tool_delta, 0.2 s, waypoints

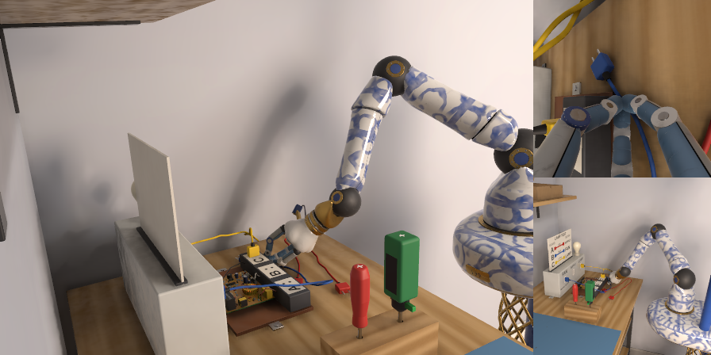R -23 503 1071, -73 64 22, 62 77 -18, 0, tips 0 -6 148, 6 3 149, -6 3 149. Base. Camera 520, -2 26 97, 100 6 0

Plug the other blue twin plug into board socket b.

R500501501500500500542t500528481i465480469m534481470 B500500500
